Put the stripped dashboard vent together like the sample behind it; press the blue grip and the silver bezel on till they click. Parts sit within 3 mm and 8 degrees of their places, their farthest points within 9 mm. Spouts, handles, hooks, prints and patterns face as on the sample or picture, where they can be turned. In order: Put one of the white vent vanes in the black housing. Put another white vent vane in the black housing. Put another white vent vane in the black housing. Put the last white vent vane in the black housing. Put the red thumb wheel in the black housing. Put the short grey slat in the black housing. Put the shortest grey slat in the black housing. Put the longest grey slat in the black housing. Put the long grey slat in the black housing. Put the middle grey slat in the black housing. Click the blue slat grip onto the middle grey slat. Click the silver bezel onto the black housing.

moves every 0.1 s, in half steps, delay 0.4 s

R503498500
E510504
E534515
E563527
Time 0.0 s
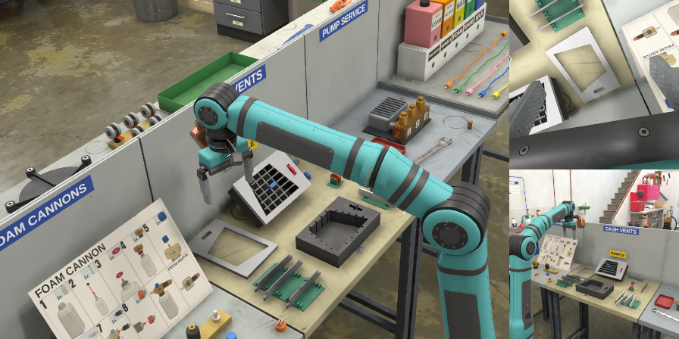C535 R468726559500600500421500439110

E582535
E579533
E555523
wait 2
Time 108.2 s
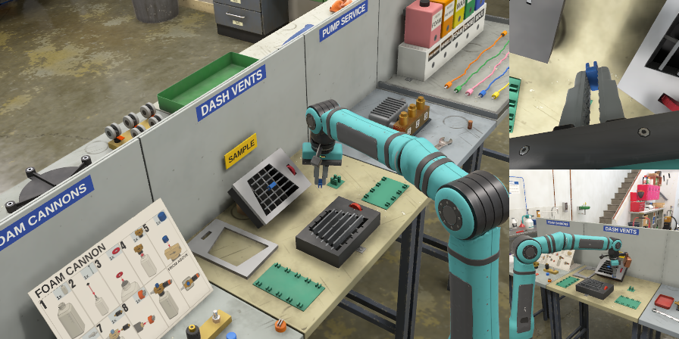C535 R528781634494600507401493510010

R520498403504544494500
R521498403504544494500
R518506418503536494500
R512518440502526496500
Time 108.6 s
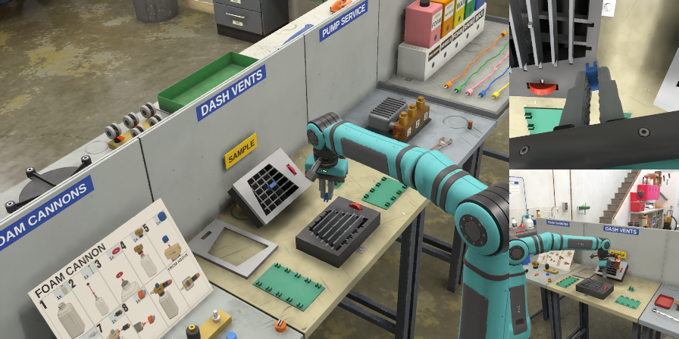C535 R531781617501600508407498537010

R507524468500514497500
hold
hold
hold
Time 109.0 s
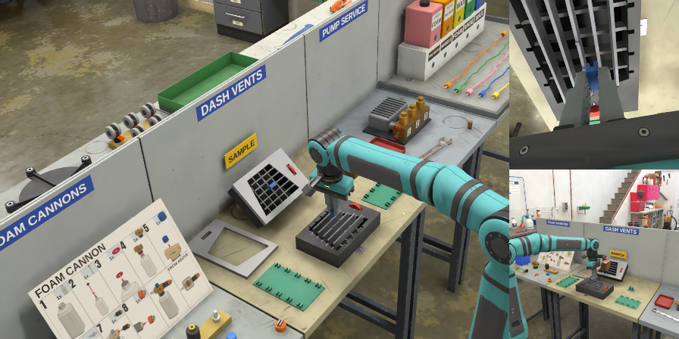C535 R535782600507599511420499559010

hold
hold
hold
R499500496
R499504493
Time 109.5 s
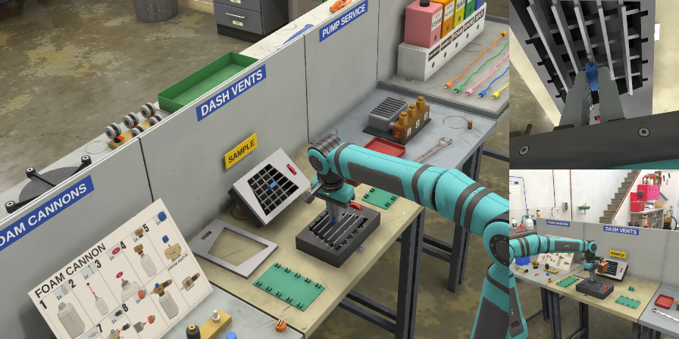C535 R535784598508599510422500563010

R499508493
R500508497
R503506503
R504502505
R503500500
R501498494
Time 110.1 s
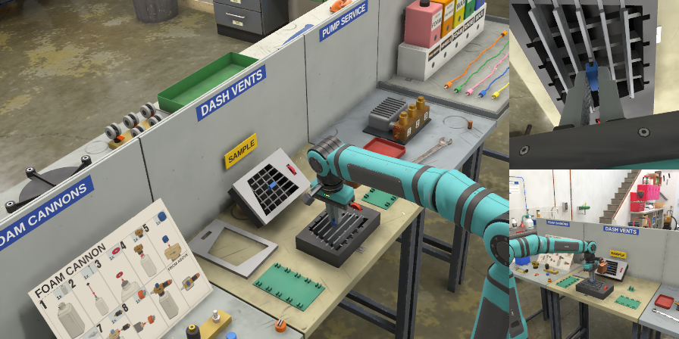C535 R535786597508599510422500563010

R501500494
R502502499
R503506500
R501510502
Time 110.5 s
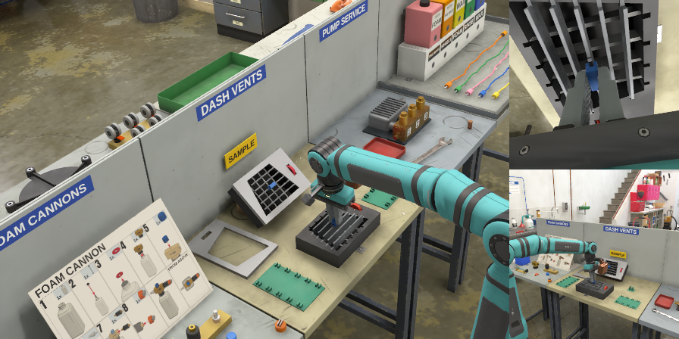C535 R535786598508599510422500563010

R502512499
R502514499
R503514500
R502518499
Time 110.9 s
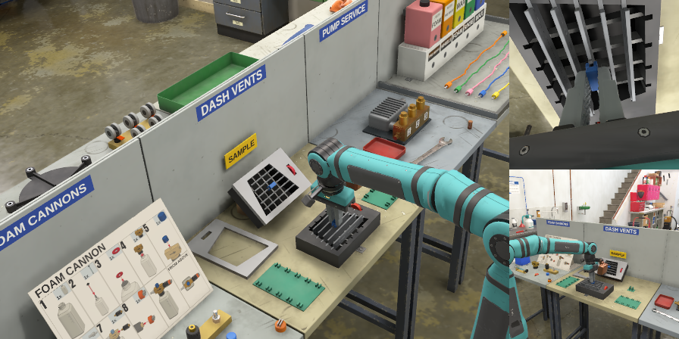C535 R535787598508599510422500563010

R502522499
R502524499
R500498500500500500500
hold
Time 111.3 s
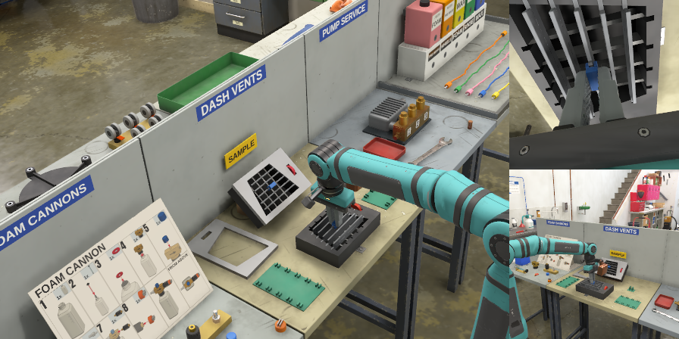C535 R535788598508599511422500563010

hold
hold
hold
hold
R503500497
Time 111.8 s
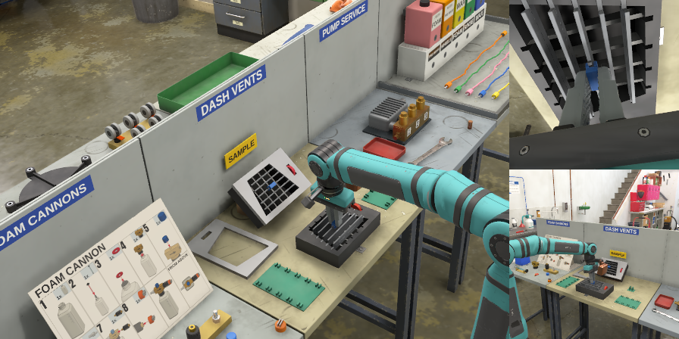C535 R535788598508599511422500563010

R503504497
R503508497
R502514499
R502518499
R502524499497500500500
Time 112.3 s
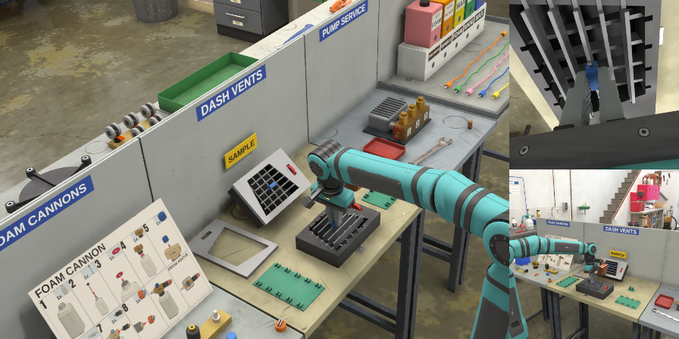C535 R535788598508599511422499563010

R502528499
R502532499
hold
R500498500500500500500
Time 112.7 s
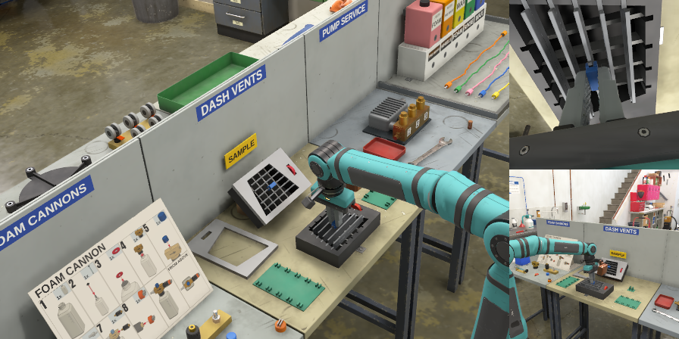C535 R535788598508599512422499563010

R502498499
hold
hold
hold
hold
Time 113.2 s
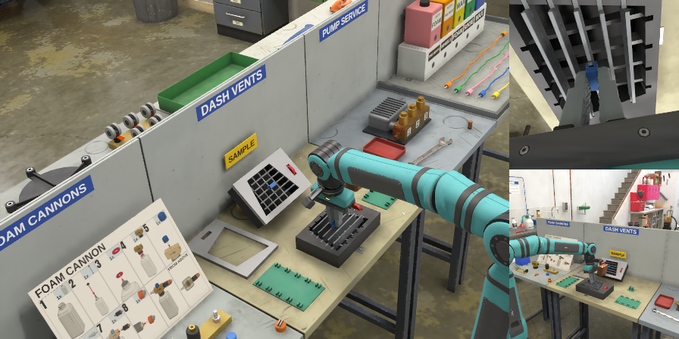C535 R535788598508599511422499563010

R503500497
R503506497497500500500
R503512497
R502518499
R500526497
R500530497
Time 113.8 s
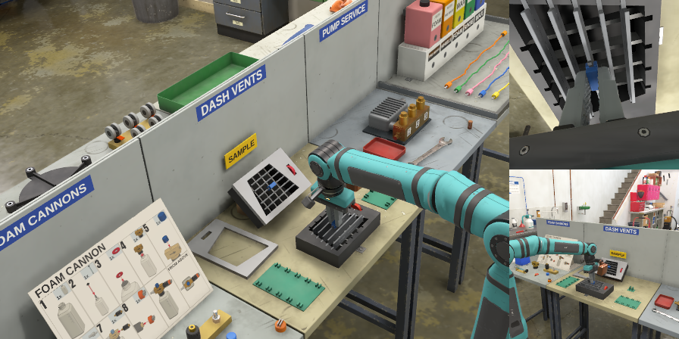C535 R535788598508599511422499563010

R502534499
R502526499
R502518499
R502506499
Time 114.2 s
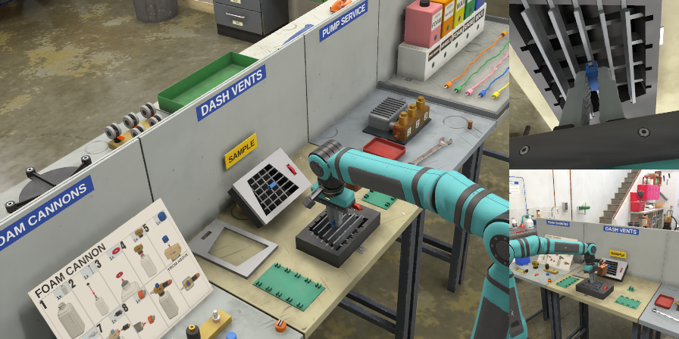C535 R535788598508599511422499563010

R503500497
R503498497
hold
hold
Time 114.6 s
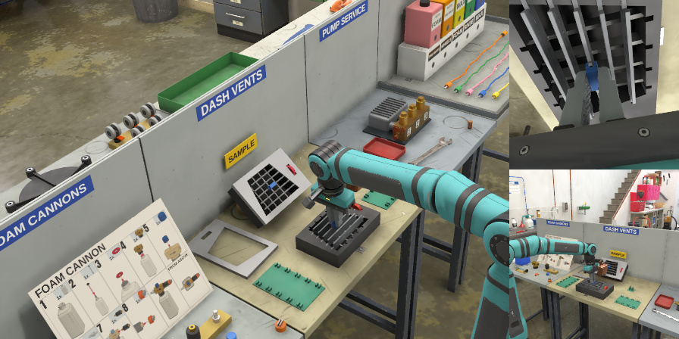C535 R535788598508599511422499563010

hold
R500498497500500500510
R500498497500500500508
hold
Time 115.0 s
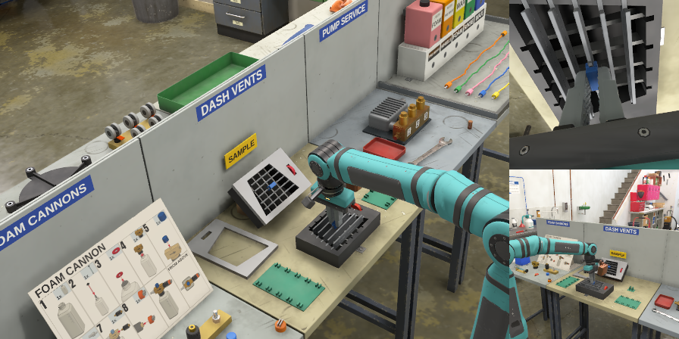C535 R535788598508599510422500563010

hold
R499484498
R497462500500496500500
R484454500498486501500
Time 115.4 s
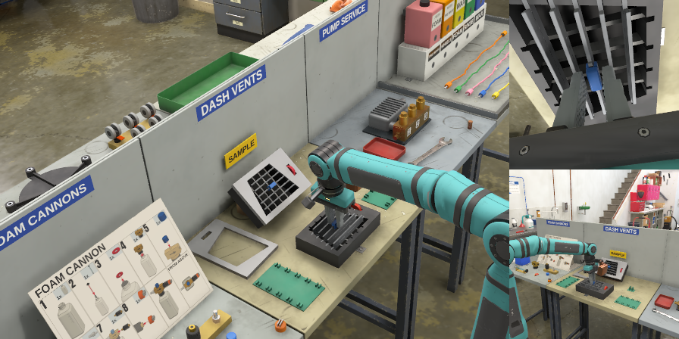C535 R535788598508599510422500562018

R467466500498472501500
R451484502498462501500
R445496504499456503500
R444498503499454503500
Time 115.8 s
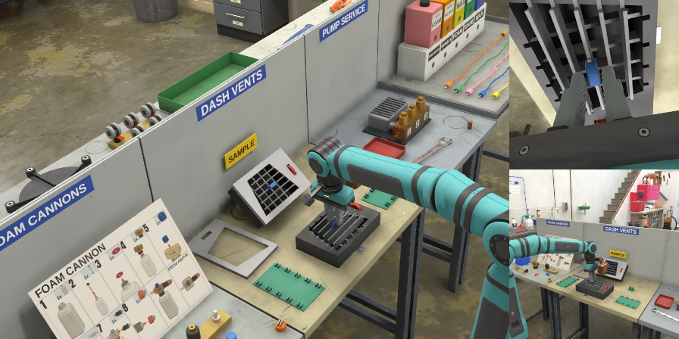C535 R534785598508599510421500561018

R445498503499452503500
R444498501499454503500
R444500501499454504500
R443500503501454504500
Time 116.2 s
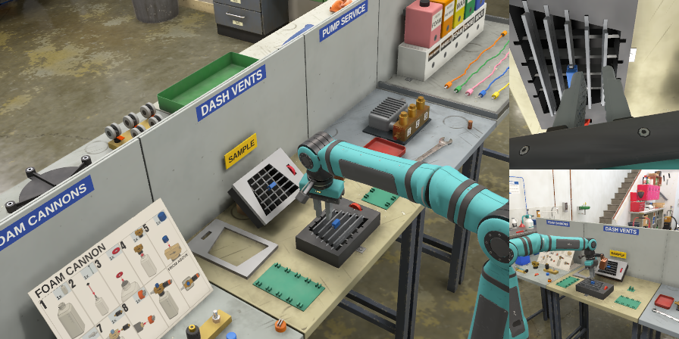C535 R524782599504599511407500538018

R444498503503454504500
R444500501502454502500
R444500503502454504500
R444498503502454504500
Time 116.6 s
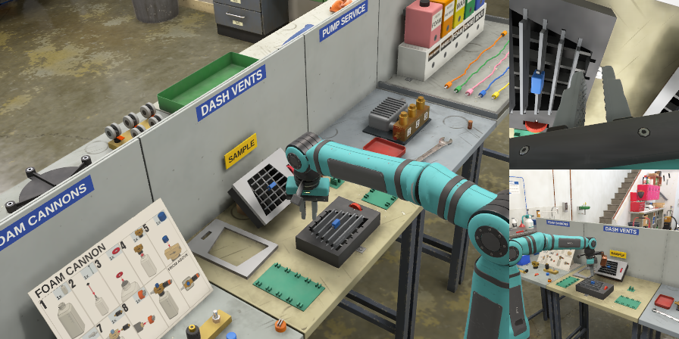C535 R514782599499599511400498509018

R445498503504454503500
R444500503504454503500
R445498503505454504500
R444498501505454504500
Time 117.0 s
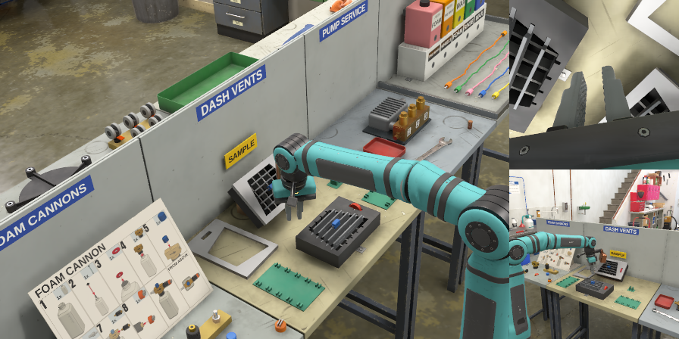C535 R504782600494599511402497480018

R445498501505456502500
R443500503506456501500
R445498505506456502500
R446506502506454502500
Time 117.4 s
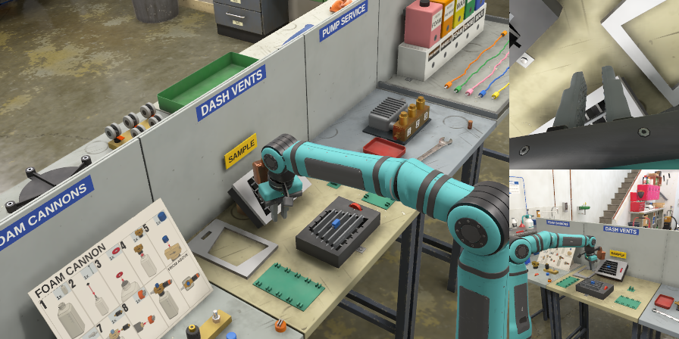C535 R494783600490599512411497455018

R448516502507456504500
R459530501506466503500
R474544501504480502500
R490542500
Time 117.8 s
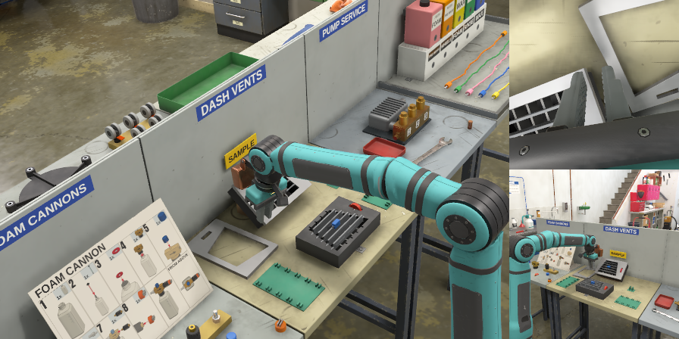C535 R484783601487598512427498432018

R500524500
hold
hold
hold
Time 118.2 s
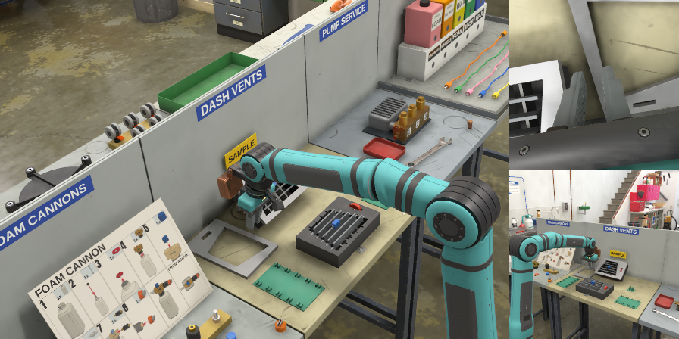C535 R477789602483598512441500419018

R502498499
hold
R500506500500500500510
R498518501
R495532504
R495538504
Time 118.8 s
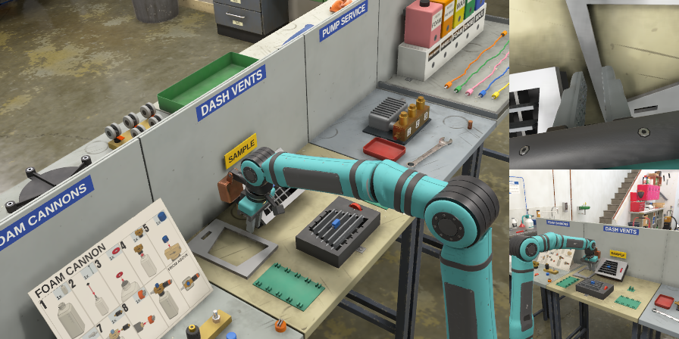C535 R477791602483598513442500419018

R495536504
R498530504
R500520503
R500510500
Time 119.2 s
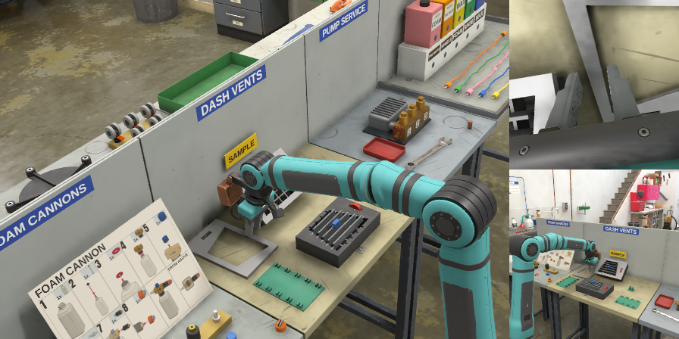C535 R476795602483598513442500419028

hold
hold
hold
hold
